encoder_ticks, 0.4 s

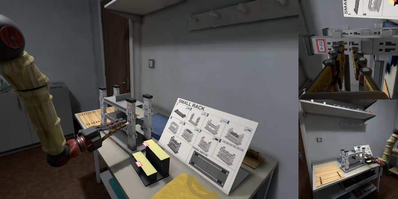R joints -43 48 67 55 -144 91 -95, 645 352 188, 98 12 15, 15 2 -99, 14. Torso joints 419. Base. Camera 370 -264 514, 56 78 -29, 82 -58 1
1560,2590,2814,2674,405,3082,962,14,419,0,0,2048

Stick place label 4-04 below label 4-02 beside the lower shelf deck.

1565,2611,2804,2657,399,3083,956,14,419,0,0,2048
